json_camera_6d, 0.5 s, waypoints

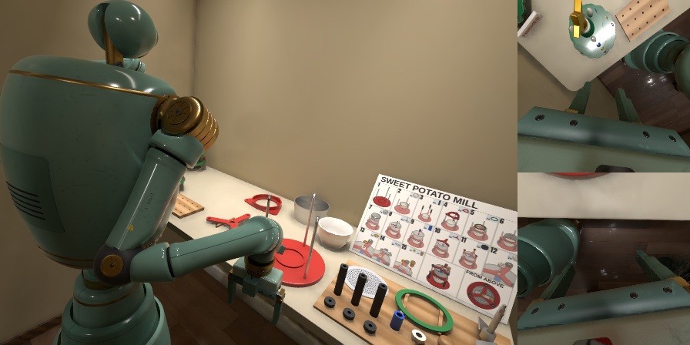R -15 334 611, -11 94 32, 90 23 -37, 110. L -517 -220 1045, -10 94 32, 1 33 -95, 44. Base. Camera 508, 11 -94 -32
{"right": {"position": [-0.015, 0.334, 0.611], "rotation": [0.419, -0.243, 0.875, 0.901, 0.233, -0.367], "gripper": 0.110}, "left": {"position": [-0.517, -0.220, 1.045], "rotation": [0.995, 0.086, 0.042, 0.012, 0.326, -0.945], "gripper": 0.044}, "base": [0.000, 0.000, 0.000]}

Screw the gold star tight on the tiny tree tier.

{"right": {"position": [-0.015, 0.334, 0.611], "rotation": [0.419, -0.242, 0.875, 0.901, 0.232, -0.367], "gripper": 0.110}, "left": {"position": [-0.526, -0.219, 1.039], "rotation": [0.995, 0.092, 0.044, 0.012, 0.319, -0.948], "gripper": 0.044}, "base": [0.000, 0.000, 0.000]}
